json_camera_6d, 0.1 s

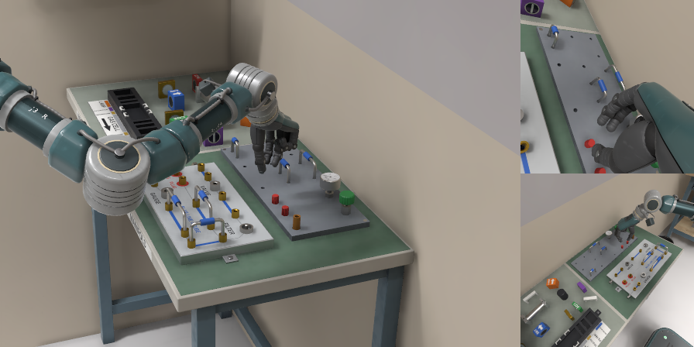R 13 -21 1699, -3 89 45, 46 -38 80, 23, tips 15 28 124, 24 66 125, 6 66 126, -10 41 66, -21 39 60. Base. Camera 840, 2 -89 -45
{"arm": {"position": [0.013, -0.021, 1.699], "rotation": [-0.888, -0.231, 0.398, 0.459, -0.384, 0.801], "gripper": 0.023, "thumb": [0.015, 0.028, 0.124], "index": [0.024, 0.066, 0.125], "middle": [0.006, 0.066, 0.126], "ring": [-0.010, 0.041, 0.066], "little": [-0.021, 0.039, 0.060]}, "base": [0.000, 0.000, 0.000]}

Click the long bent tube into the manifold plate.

{"arm": {"position": [0.030, -0.033, 1.724], "rotation": [-0.800, -0.288, 0.526, 0.599, -0.346, 0.722], "gripper": 0.023, "thumb": [0.015, 0.028, 0.125], "index": [0.024, 0.066, 0.125], "middle": [0.006, 0.066, 0.125], "ring": [-0.010, 0.041, 0.066], "little": [-0.021, 0.039, 0.060]}, "base": [0.000, 0.000, 0.000]}
